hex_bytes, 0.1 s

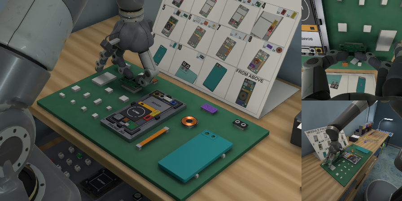R -57 654 1089, 0 100 0, -70 0 71, 17, tips 0 -22 158, 30 112 166, 0 18 160, -30 113 166. Base. Camera 692, -1 55 83, 100 2 0

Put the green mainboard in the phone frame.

82573C7C8800800800FCD80080080080080D7FA800800800800800800800800800
